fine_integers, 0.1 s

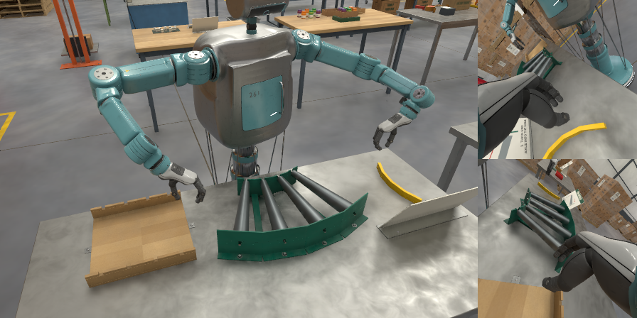R 327 -446 160, -4 4 -100, 63 78 0, 50, tips 15 14 124, 21 79 125, 4 80 125. L 473 340 138, 0 0 -100, 29 96 0, 26, tips 15 -27 124, 21 -67 125, 4 -67 125. Base. Camera 1068 -738 837, -69 45 -57, 56 83 -2
32692,-44573,15979,-10328,-29078,-359,5006,1513,1438,12431,2094,7922,12546,446,7966,12539,47269,33995,13808,-4681,-31059,-29,2590,1522,-2656,12448,2105,-6749,12548,423,-6744,12521,0,0,0

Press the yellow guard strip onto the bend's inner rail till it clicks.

32701,-44575,15982,-10329,-29078,-358,4982,1532,1446,12434,2090,7983,12546,401,7952,12536,47249,34010,13799,-4681,-31045,-6,2585,1535,-2632,12452,2101,-6737,12465,426,-6780,12527,3,1,0
